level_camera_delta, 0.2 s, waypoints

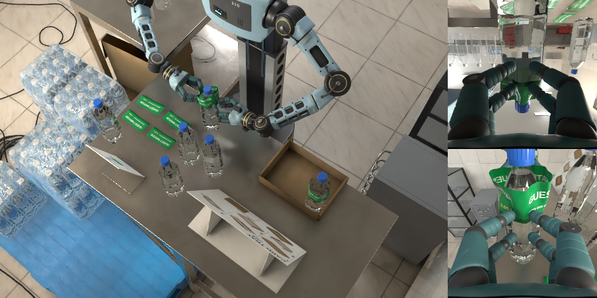R -184 1662 1129, 77 26 -58, -60 0 -80, 17, tips 19 -17 131, 19 16 131, -19 16 131, -19 -16 131. L -102 1654 1070, -77 25 59, -61 0 -80, 16, tips 19 16 131, 19 -16 131, -19 -16 131, -19 17 131. Base. Camera 1840, -4 88 47, 100 5 0

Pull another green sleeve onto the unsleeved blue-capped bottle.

R503501499500500500498t500500500i500500500m500500499r500500500 L499503502500500500499t500500500i500500500m500500500r500499500 B500500500
